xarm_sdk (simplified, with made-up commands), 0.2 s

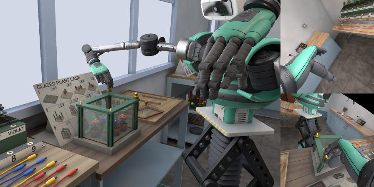R 434 -400 234, -37 5 -93, -23 96 14, 7, tips 14 35 124, 23 56 125, 6 57 124, -10 43 56, -22 41 51. L 299 485 450, 0 1 -100, -91 -42 0, 96, tips 15 12 123, 21 -106 124, 4 -106 125, -13 -107 122, -28 -104 102. Base. Camera 528 887 550, -19 -95 -26, -98 18 5
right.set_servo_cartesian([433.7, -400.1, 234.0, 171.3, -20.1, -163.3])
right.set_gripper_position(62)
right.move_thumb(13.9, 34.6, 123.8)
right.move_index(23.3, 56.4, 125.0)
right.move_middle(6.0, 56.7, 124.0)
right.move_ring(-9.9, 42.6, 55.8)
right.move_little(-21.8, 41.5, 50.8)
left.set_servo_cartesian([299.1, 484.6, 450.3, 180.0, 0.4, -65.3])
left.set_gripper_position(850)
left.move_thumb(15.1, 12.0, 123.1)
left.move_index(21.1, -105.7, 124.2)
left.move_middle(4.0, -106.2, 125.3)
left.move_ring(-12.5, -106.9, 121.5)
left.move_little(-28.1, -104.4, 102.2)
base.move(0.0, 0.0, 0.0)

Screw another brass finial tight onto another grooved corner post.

right.set_servo_cartesian([434.4, -403.1, 236.7, 171.3, -20.2, -163.3])
right.set_gripper_position(0)
right.move_thumb(16.9, 45.6, 120.8)
right.move_index(21.7, 48.6, 122.0)
right.move_middle(5.9, 52.9, 122.5)
right.move_ring(-10.1, 42.4, 55.8)
right.move_little(-21.4, 41.3, 51.0)
left.set_servo_cartesian([299.3, 484.5, 450.3, 180.0, 0.4, -65.3])
base.move(-0.1, -0.1, 0.0)
